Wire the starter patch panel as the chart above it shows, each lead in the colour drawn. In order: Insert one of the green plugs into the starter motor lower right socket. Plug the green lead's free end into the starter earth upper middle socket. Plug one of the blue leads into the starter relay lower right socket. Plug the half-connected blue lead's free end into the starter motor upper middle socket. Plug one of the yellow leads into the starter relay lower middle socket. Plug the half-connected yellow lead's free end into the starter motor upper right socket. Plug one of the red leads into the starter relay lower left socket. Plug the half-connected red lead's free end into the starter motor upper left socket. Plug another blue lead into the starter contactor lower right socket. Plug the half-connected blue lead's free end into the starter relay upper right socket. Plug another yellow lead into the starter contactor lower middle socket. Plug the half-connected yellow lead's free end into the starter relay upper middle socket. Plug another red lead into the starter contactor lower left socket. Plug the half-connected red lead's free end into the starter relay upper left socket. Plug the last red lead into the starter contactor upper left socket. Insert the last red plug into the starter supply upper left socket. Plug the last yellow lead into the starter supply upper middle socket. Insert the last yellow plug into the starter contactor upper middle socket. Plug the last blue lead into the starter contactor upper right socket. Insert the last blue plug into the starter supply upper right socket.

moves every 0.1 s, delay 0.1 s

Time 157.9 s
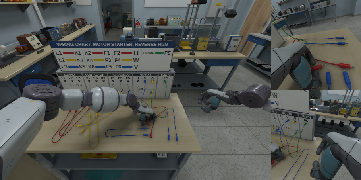C538 R595629368458591503509500600012t524535633i526581635m508554593e666556240 L520685377512595472408500461012t525465633i526419635m508446593e408580326 E500538

hold
Li501505500
Lt499498501i500505500
Lt499498501i500505500
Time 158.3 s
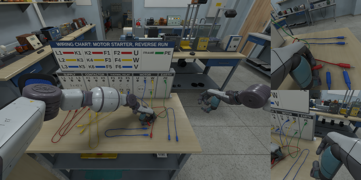C538 R595629368458591503509500600012t524535633i526581635m508554593e666556240 L520685376512595472408500461006t525462633i527425635m508446593e408580326 E500538

Lt499498501i500505500
Lt499497500i500505500
Lt500496500i501505500
Lt500498499i501502498
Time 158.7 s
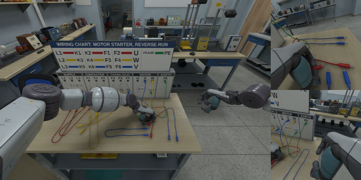C538 R595629368458591503509500600012t524535633i526581635m508554593e666556240 L520685376512595472408500461001t525460633i527430636m508446593e408580326 E500538

Lt501492497i502508495m500500497
Lt501486494i502513492m500501496
Lt502484493i503514491
Lt502484493i503515492m500500496
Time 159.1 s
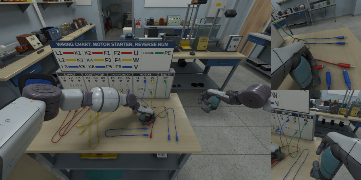C538 R595629368458591503509500600012t524535633i526581635m508554593e666556240 L520686376512595472408500461000t524458632i527432634m508446589e408580326 E500538

Lt502484493m500500496
Lm500500496
Lm500500496
L500499500
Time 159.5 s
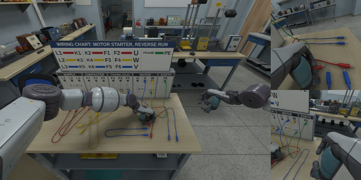C538 R595629368458591503509500600012t524535633i526581635m508554593e666556240 L520685376512595472408500461000t524458632i528432635m508446585e408580326 E500538

L498489501500499500500m500500496e496487502
L493477502500497501500t502486493i502514492m500500496
L479468506499488502500t502488495i502511494
L466471507497480503500t502490496i501510495m500499498e476446501
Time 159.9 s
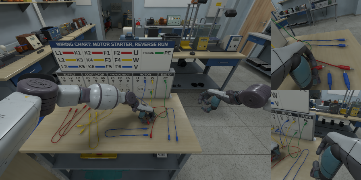C538 R595629368458591503509500600012t524535633i526581635m508554593e666556239 L516678377513595472411499454000t524458633i530432635m508446580e403570327 E500538

L462480508496474503500t502491496i499508495m500498498
L466488507496473504500t502490495i499510494
L475495505497478504500t503488494i501511493
L486496505498486502500t503486493i502513492
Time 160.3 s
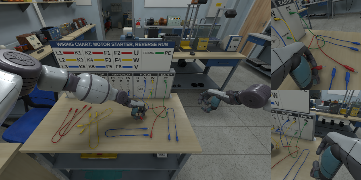C538 R595629368458591503509500600012t524535633i526581635m508554593e667556240 L503671380518595473431493428000t524458633i527432635m508444578e401550328 E500538

L492500502498492501500t503484493i503514492
L493500501499494501500t503486493i502513492
L494498502499494502500t502490496i502509495
L494499502499494502500t502492497i501507496
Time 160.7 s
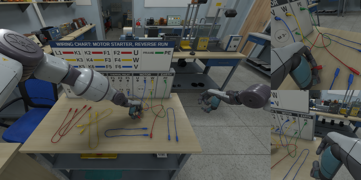C538 R595629368458591503509500600012t524535633i526581635m508554593e666556239 L499670381520594474442490419000t524458633i528432635m508444578e408534329 E500538

L494500500499494501500t502493497i501506497e509488501
L494499501499494501500e500494499
L494499501499495501500e498497499
L493499501498494501500i501507496e495499498
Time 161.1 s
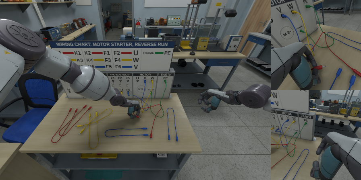C538 R595629368458591503509500600012t524535633i526581635m508554593e666556240 L496670382521594474449488415000t524458633i528431636m508444578e409531329 E500538

L493500501498494501500e492501498
L492498502499492501500e483506496
L484498503497483501500e460522489
R500499500 L474494507496474501500e441536480
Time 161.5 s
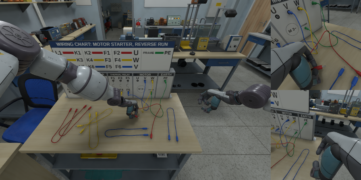C538 R594629367458591503509501600012t524535633i526581635m508554593e665556239 L492669382523594474463484409000t524458633i527432635m508444578e400535327 E500538

L465493509495468500500t502491496i502508495e437544474
L463494507494466500500t502490495i502510494e448541474
L463494507493465499500t502488494i502512493e463525479
L466493508493465499500t502486494i502513493e476510485
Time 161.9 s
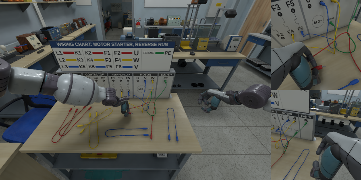C538 R595629368458591503509500600012t524535633i526581635m508554593e667556240 L478667386535592480510476403000t525458633i527432635m508444578e380550317 E500538

L467495507493465498500t502484493i503516491e483504489
L467495506494466498500t502483492e486502490
L466495508494466497500i503517491e488502492
L467496511494465496500i502517490e491503494
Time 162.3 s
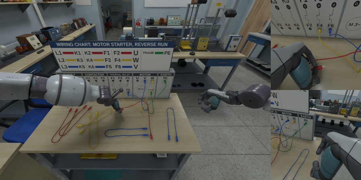C538 R595629368458591503509500600012t524535633i526581635m508554593e666556240 L465665389544589491549468419000t524457633i529432635m508444578e373551313 E500538

L471498516494465495500e496504497
L476497522496465494500e502504501
L482501525496466494500e508507506
L487504529497466494500e514511510
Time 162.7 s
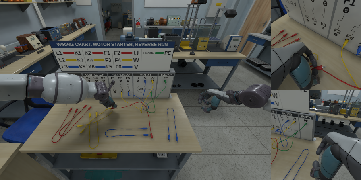C538 R595629368458591503509501600012t524535633i526581635m508554593e666556240 L453663399552585512581456461000t523458633i529433636m508444578e372553312 E500538

L493504535498466494500e522512514
L498505540499467494500e529513517
L500509544499473495500e534516520
L501510548500481497500e537517520
